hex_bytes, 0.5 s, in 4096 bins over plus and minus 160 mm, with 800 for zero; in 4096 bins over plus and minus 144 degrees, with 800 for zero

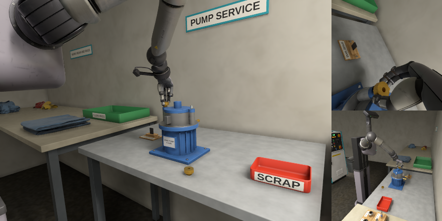R -8 91 793, 1 100 -1, 31 0 95, 23, tips 14 21 104, 20 56 105, 5 56 105, -8 36 47. Base. Camera 292, -1 15 99, 100 5 0

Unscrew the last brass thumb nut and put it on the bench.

7F38028088018009A295A80A6C884B8148B881E8048BA82C8007F980D800800800
